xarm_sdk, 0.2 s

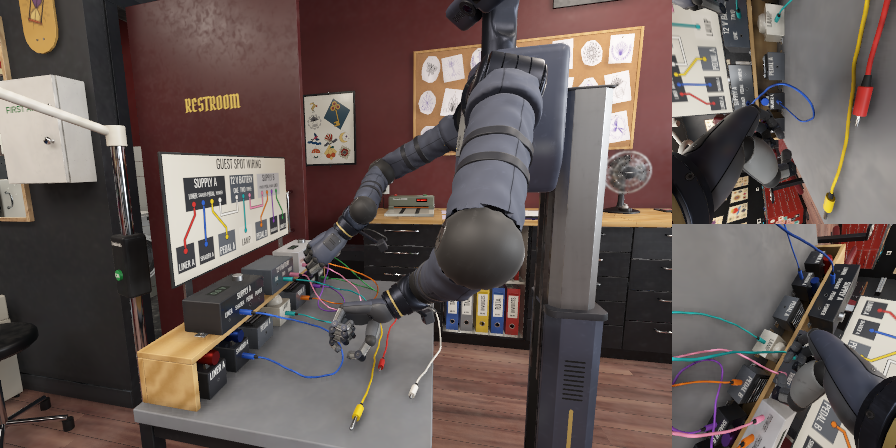R 502 -34 151, 57 -50 -65, 39 86 -32, 9, tips 18 29 107, 18 64 108, 7 43 74, -10 40 65, -22 40 57. L 356 260 64, 39 62 -68, -88 48 -7, 9, tips 18 -29 107, 18 -64 108, 7 -43 74, -10 -40 66, -22 -39 60. Base. Camera 180 901 435, 26 -95 -16, -96 -26 -3
right.set_servo_cartesian([502.3, -34.0, 150.8, -153.7, 43.5, 174.4])
right.set_gripper_position(80)
right.move_thumb(17.7, 29.4, 106.9)
right.move_index(17.6, 63.9, 108.2)
right.move_middle(6.7, 43.1, 73.6)
right.move_ring(-9.6, 40.3, 64.6)
right.move_little(-21.7, 39.9, 57.5)
left.set_servo_cartesian([355.8, 259.6, 64.1, -174.4, 46.9, -114.3])
left.set_gripper_position(80)
left.move_thumb(18.0, -29.5, 107.0)
left.move_index(17.9, -63.9, 108.1)
left.move_middle(6.6, -43.2, 74.0)
left.move_ring(-9.9, -40.3, 65.7)
left.move_little(-21.6, -39.5, 59.6)
base.move(0.0, 0.0, 0.0)

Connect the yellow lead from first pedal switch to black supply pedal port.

right.set_servo_cartesian([477.9, -50.9, 138.3, -155.8, 46.1, 164.0])
right.move_thumb(17.7, 28.6, 106.9)
right.move_index(18.3, 64.3, 108.2)
right.move_middle(6.7, 43.0, 74.0)
right.move_ring(-9.6, 40.5, 65.6)
right.move_little(-21.7, 39.9, 59.3)
left.set_servo_cartesian([345.7, 274.6, 61.5, -174.4, 46.9, -109.8])
left.move_thumb(18.1, -29.3, 107.0)
left.move_index(17.9, -63.4, 107.8)
left.move_middle(6.6, -43.6, 73.7)
left.move_ring(-10.0, -40.2, 65.5)
left.move_little(-21.0, -39.6, 59.0)
base.move(0.1, 0.0, 0.0)
